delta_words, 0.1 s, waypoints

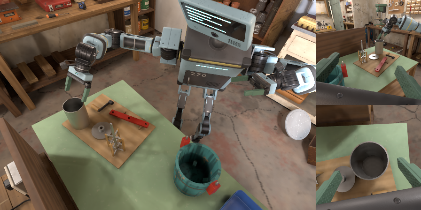R -363 663 630, -32 83 -45, -82 0 57, 110. L 373 522 575, -99 9 -12, -9 27 96, 110. Base. Camera 1714, 4 75 65, 100 -5 0

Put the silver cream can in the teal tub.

R down 7 near 1 tipaway 0 L right 0 B500500500
